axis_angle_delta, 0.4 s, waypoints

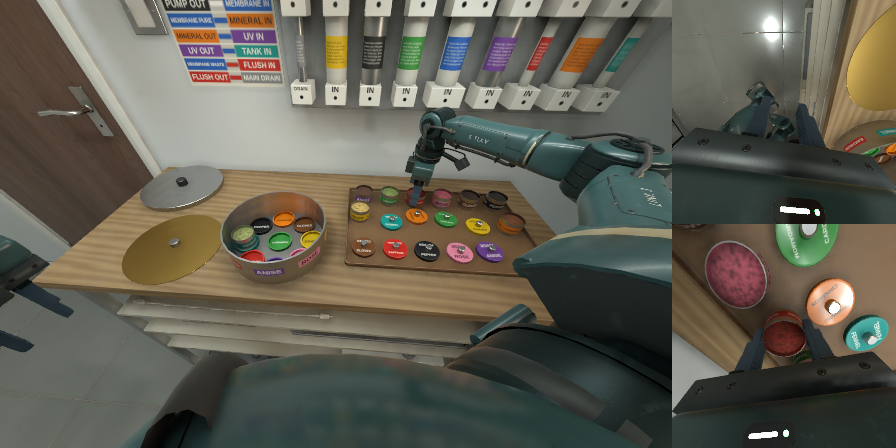R 477 -480 851, 0 0 -100, -64 77 0, 51. L 383 265 950, -1 0 -100, 71 -70 0, 36. Base. Head -26 44. Camera 103 -36 1253, 64 -31 -70, -44 -90 0

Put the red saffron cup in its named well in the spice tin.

right position: 0.0 0.0 1.9; rotation: 0.41 -0.45 0.80 0.6; gripper: 4.1
left position: 0.0 0.0 0.0
base: -0.1 0.0 0.0
